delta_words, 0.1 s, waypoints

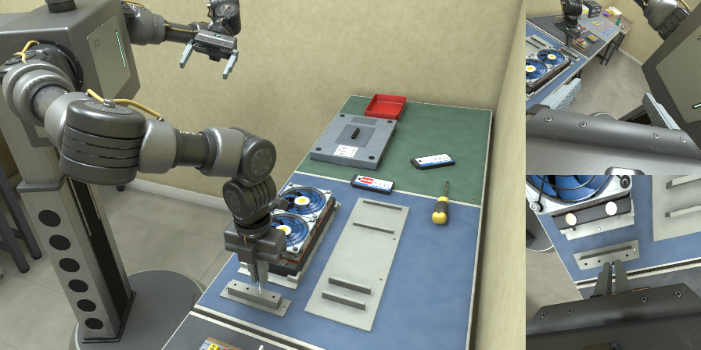R -53 649 634, 1 100 0, 90 -1 -43, 8. L -184 381 1142, -30 38 -88, -95 -24 22, 110. Base. Camera 717, -4 54 84, 100 7 0

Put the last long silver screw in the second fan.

R right 4 up 29 away 9 tipright 1 close 8 L right 0
